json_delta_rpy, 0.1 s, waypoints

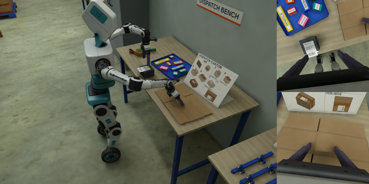R 607 -378 890, 49 8 -87, 16 -99 0, 102. L 439 9 1079, 0 0 -100, 0 -100 0, 128. Base. Camera -9 -1570 2074, 17 75 -64, 97 -25 -3

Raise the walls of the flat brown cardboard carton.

{"right": {"position": {"x": 6.8, "y": -31.5, "z": -9.0}, "rotation": {"roll": 0.1, "pitch": 0.4, "yaw": 0.0}, "grip": 0.80}, "left": {"position": {"x": 1.2, "y": -0.5, "z": -1.0}, "rotation": {"roll": 0.0, "pitch": 0.1, "yaw": 0.0}}}
